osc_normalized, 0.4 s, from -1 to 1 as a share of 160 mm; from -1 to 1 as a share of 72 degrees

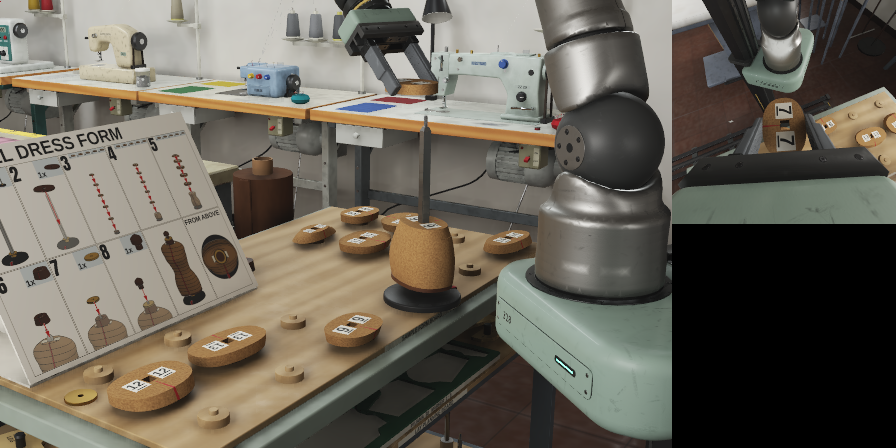R 162 -319 334, -26 67 -70, 93 37 0, 57. Base. Camera 580 881 492, -24 -93 -27, -97 25 -1

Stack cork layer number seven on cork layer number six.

[-0.113, -0.025, -0.136, -0.012, 0.003, -0.143, 0.10, 0.000, 0.000, 0.000]
